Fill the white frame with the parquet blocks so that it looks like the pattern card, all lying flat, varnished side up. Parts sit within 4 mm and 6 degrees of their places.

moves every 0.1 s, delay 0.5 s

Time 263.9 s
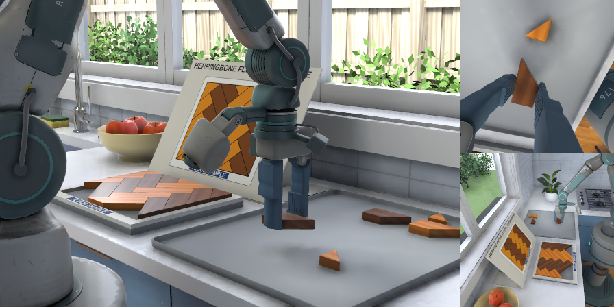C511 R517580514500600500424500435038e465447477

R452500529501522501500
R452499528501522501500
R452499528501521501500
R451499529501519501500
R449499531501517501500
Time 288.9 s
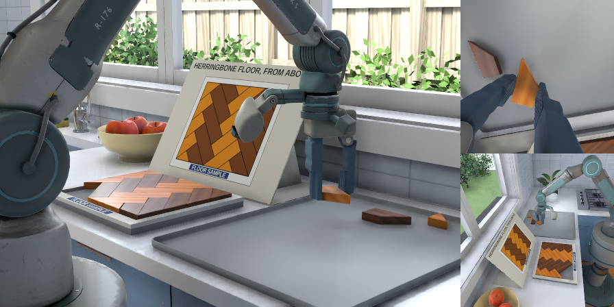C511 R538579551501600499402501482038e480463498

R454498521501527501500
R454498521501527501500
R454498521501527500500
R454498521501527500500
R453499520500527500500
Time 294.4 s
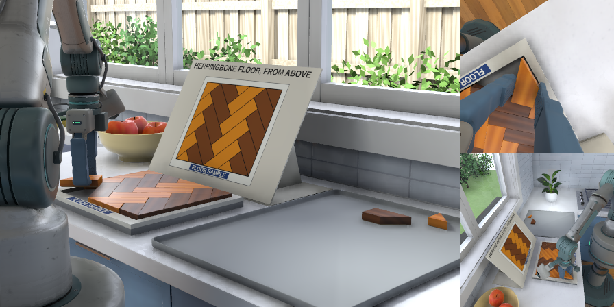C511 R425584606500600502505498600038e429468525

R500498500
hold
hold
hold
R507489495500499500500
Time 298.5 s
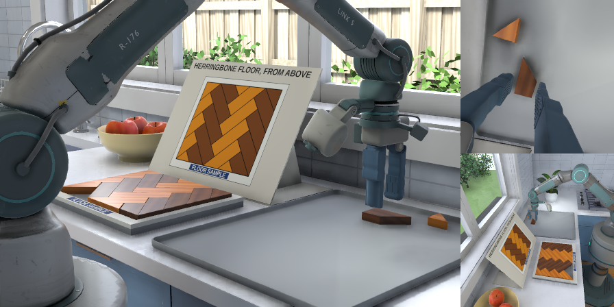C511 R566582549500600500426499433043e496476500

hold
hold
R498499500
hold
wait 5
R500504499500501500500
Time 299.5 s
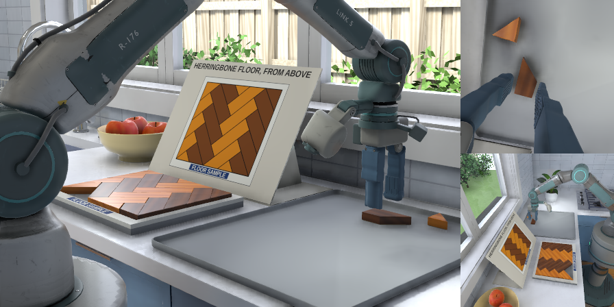C511 R566583549500600500425500433043e496476500

R500510500
R499514500
R499514499
R499510499
R499506499
hold
R499500499
hold
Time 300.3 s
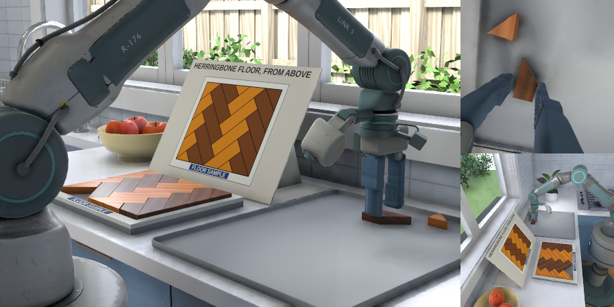C511 R566588549500600500425500434043e497479501

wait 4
R499499499501500500491
hold
hold
R500498499
R500493499
R500483499
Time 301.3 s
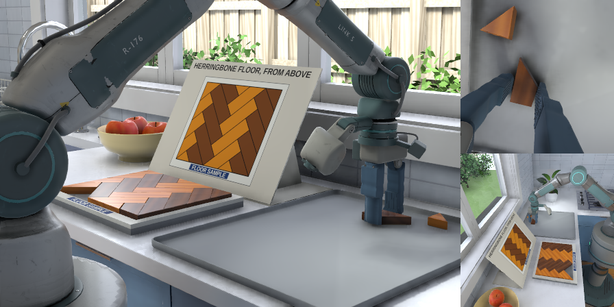C511 R566590549500600500425500434043e498479501

R495475501
R488473502
R474478506499501500500
R458484511499503500500
R444491515500506500500
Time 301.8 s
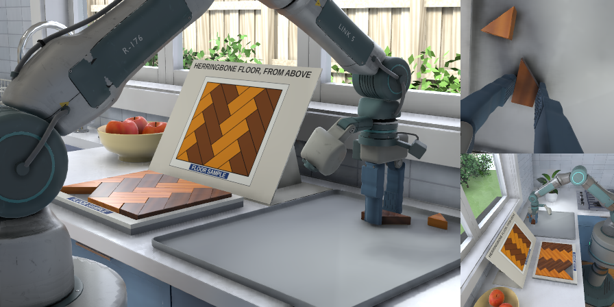C511 R566590549500600500425500434038e498479501

R437495516500508500500
R435497516500510501500
R436498516500512501500
R436499516500514501500
R436499515500514501500
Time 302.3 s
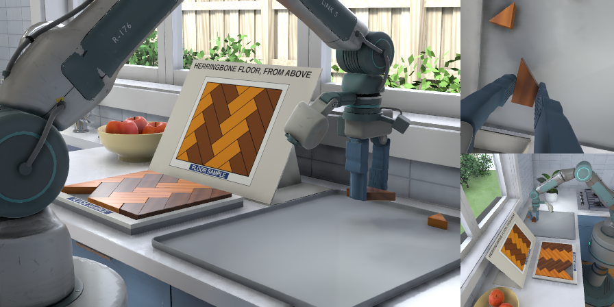C511 R556579552500600500424500436038e489471500

R437499516500515501500
R437498515501515501500
R437499515501515501500
R438498515500515501500
R438499516500515501500
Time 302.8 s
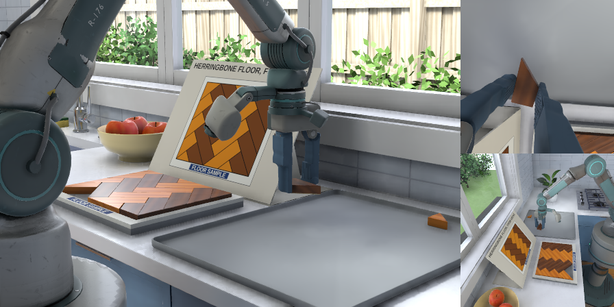C511 R524578560501600500412501452038e472460501

R438498516500514501500
R437499516501513501500
R437499516501512501500
R436499516500510501500
R436498516500509501500
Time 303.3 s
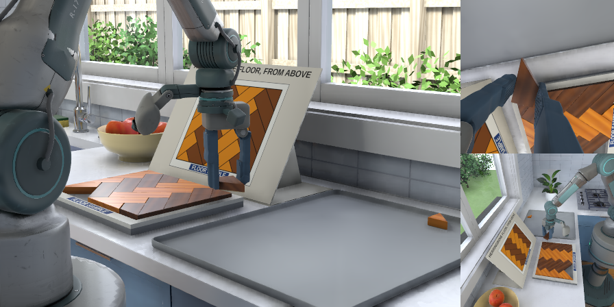C511 R489578570501600500402501479038e454455504

R436498517501507501500
R435499517501506501500
R439500515
R448502513
R461503510500498501500
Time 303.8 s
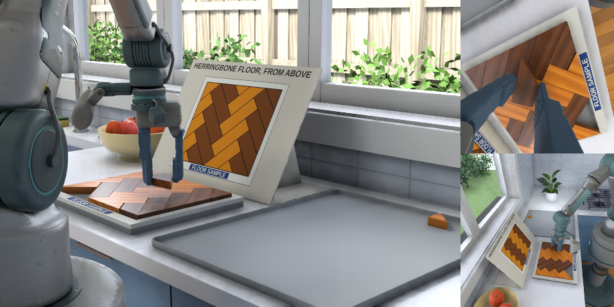C511 R456578578501600500400501501038e440454507

R474505507500497501500
R486505504
R494504501501499501500
hold
hold
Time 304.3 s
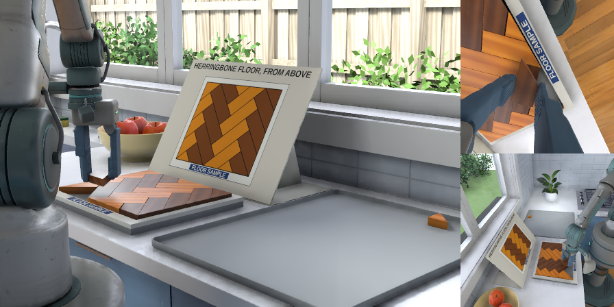C511 R429579586501600500400501508038e430456511

R499499499
hold
hold
hold
hold
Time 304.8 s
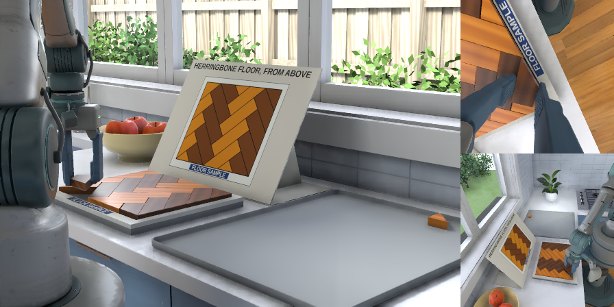C511 R421581588500600500400500505038e427458514

hold
hold
hold
R500498498
hold
hold
R500499499
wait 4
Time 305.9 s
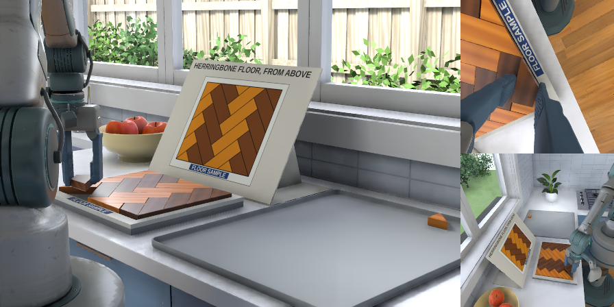C511 R421581588500600500400500505038e427458514

hold
R500502498
R500505498500500501500
R500507498
R500506499
R500504500501500500500
R501501501
hold
R501498499
hold
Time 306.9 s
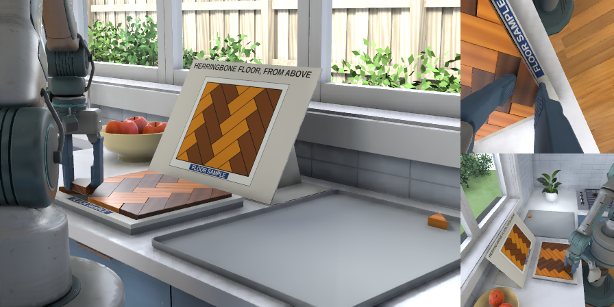C511 R421584588499600500400499505038e427459515

hold
hold
hold
hold
R500499499500500500510
R500499499500500500505
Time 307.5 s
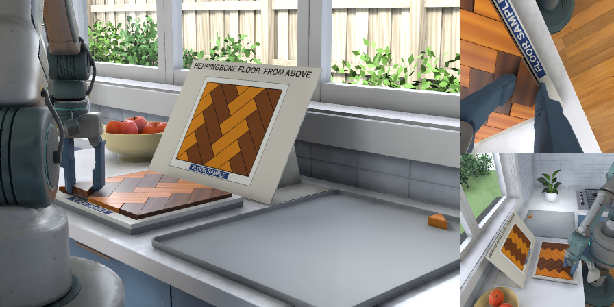C511 R422585588499600501400499505038e427459515

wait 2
R499498498
hold
R498497499
R498496499
R499495499
hold
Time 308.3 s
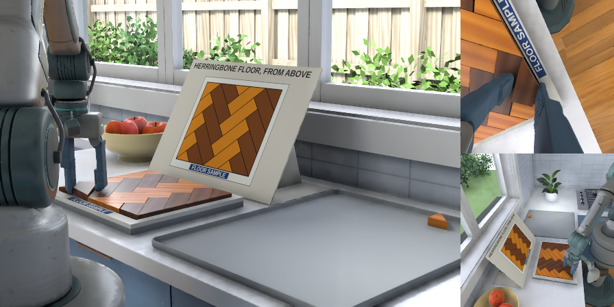C511 R422585588499600501400499505043e427459516

hold
hold
R507490497500501500500
R518483494500502500500
R535483489
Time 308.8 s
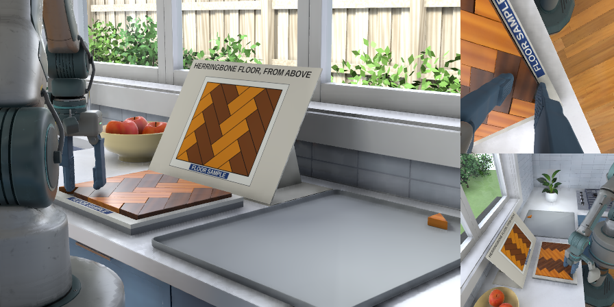C511 R421584588499600501400499505043e427459515

R549490485
R558495484500499500500
R561498483500497499500
R562499482500495499500
R562499482500494499500
R562499482500493499500
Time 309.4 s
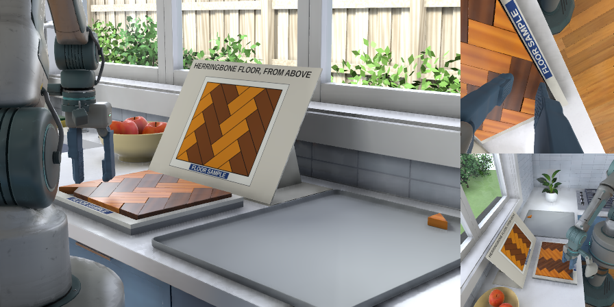C511 R429579586499600501400499507043e431456511

R562499483500492499500
R562499483499490499500
R562499483499489499500
R562500483500488499500
R562499483500488499500
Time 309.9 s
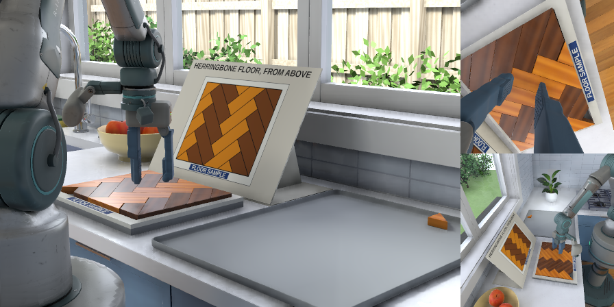C511 R460578578498600501400498500043e444454506

R561499483500487499500
R561499483500487499500
R562500483500487498500
R562500483500486498500
R562499483500486499500
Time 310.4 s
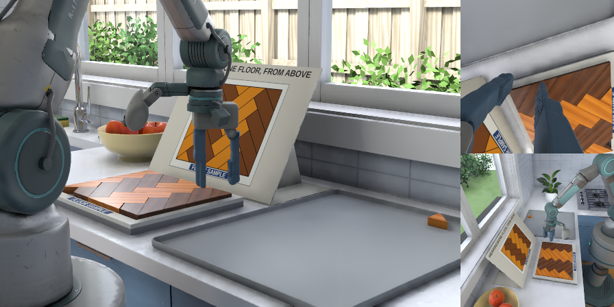C511 R492578570498600501402498483043e458456504

R562499483500487499500
R562500483500487499500
R562500483500487499500
R563499482500489499500
R563499482500490498500
